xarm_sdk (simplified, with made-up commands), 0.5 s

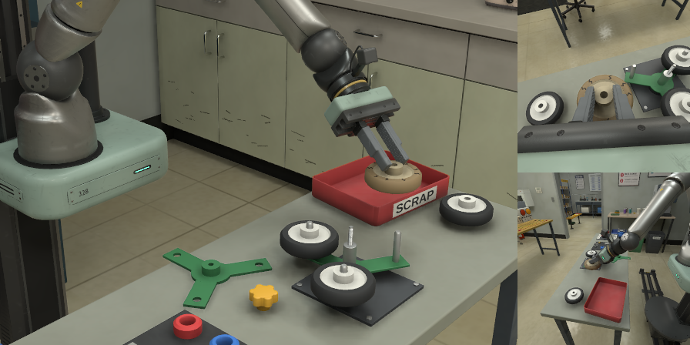R 636 219 141, 78 -18 -60, -23 -97 0, 26. Camera 1283 -805 662, -61 67 -42, 74 67 0
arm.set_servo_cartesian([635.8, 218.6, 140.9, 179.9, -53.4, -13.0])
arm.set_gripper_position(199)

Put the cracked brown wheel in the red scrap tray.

arm.set_servo_cartesian([558.5, 312.8, 137.4, 179.9, -53.5, 2.6])
arm.set_gripper_position(1)
